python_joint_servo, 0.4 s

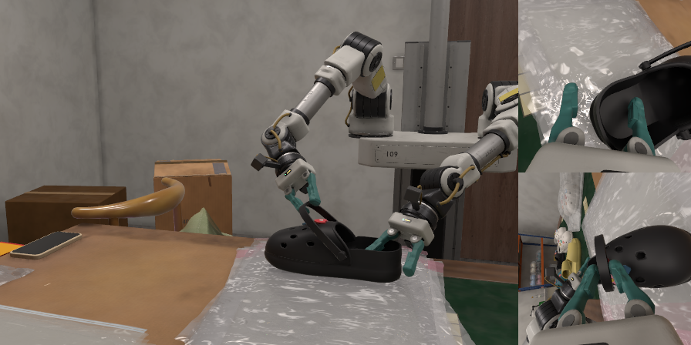R joints -1 58 -30 85 -71 -61 -72, 634 -252 142, 70 49 -53, -1 -72 -69, 13. L joints 4 91 59 51 -87 15 -157, 688 -95 61, 62 -46 -63, -57 -82 3, 72. Torso joints 625. Camera 1569 -72 376, -94 -28 -18, -29 96 0
right.servo_j([-0.011, 1.017, -0.524, 1.492, -1.239, -1.058, -1.252])
right.gripper.move(0.013)
left.servo_j([0.069, 1.590, 1.025, 0.883, -1.524, 0.269, -2.737])
left.gripper.move(0.072)
torso.move(0.625)

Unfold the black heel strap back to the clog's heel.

right.servo_j([-0.246, 0.871, -0.622, 1.622, -1.297, -0.776, -1.343])
right.gripper.move(0.000)
left.servo_j([0.043, 1.606, 1.010, 0.848, -1.535, 0.277, -2.740])
torso.move(0.624)
